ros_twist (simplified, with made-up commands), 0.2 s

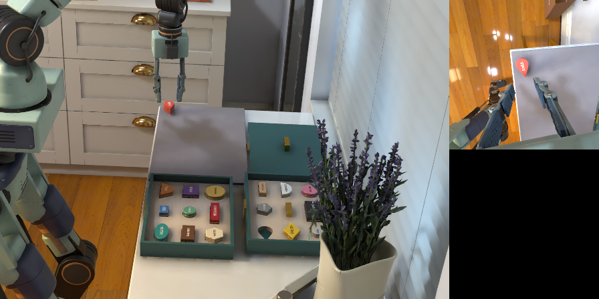R 336 422 81, 0 0 -100, 98 20 0, 46. Base. Camera 466 -1461 1015, 2 86 -51, 100 1 5

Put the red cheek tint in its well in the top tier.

twist: {linear: {x: -0.006, y: 0.145, z: -0.019}, angular: {x: 0.02, y: -0.01, z: 0.06}}
gripper: {position: 0.046}
cmd_vel: {linear: {x: 0.000, y: 0.000}, angular: {z: 0.00}}
